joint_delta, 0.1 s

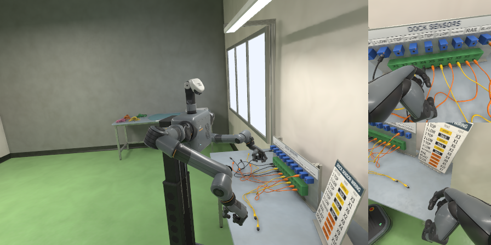R joints 15 106 -39 106 123 -47 -16, 424 -450 194, -38 17 -91, 89 34 -31, 12, tips 18 26 107, 26 66 109, 6 44 75, -13 40 67. L joints -26 41 -4 137 25 -71 76, 419 293 158, 9 -49 -87, -75 -60 27, 12, tips 17 -26 108, 26 -66 109, 6 -43 75, -13 -40 67. Torso joints 810. Base. Camera 686 -1325 849, -46 86 -22, 89 45 -9

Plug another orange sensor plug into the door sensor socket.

R500500500500499500501501t500500500i500500500m500500499r500500501 L440571597495700568298500t500500500i500500501m500500500r500500500 B500500500
